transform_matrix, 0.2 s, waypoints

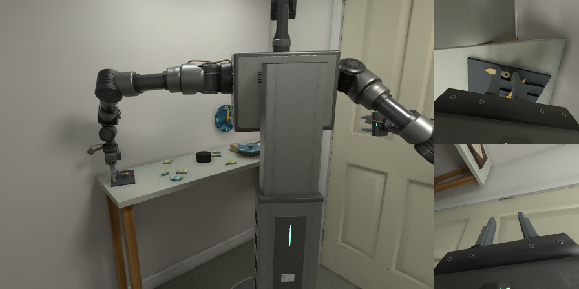R 311 -479 234, 97 16 -17, 17 3 99, 48. L 246 734 24, 0 0 -100, 95 31 0, 22. Base. Camera -994 247 504, 96 -1 -26, -1 -100 -2
right matrix: -0.163 0.169 0.972 0.311 0.987 0.033 0.160 -0.479 -0.005 0.985 -0.172 0.234; gripper: 0.048
left matrix: -0.307 0.952 -0.004 0.246 0.952 0.307 0.003 0.734 0.004 -0.003 -1.000 0.024; gripper: 0.022
base: 0.000 0.000 0.000

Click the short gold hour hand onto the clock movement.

left matrix: -0.307 0.952 0.004 0.246 0.952 0.307 0.004 0.734 0.003 0.005 -1.000 0.040
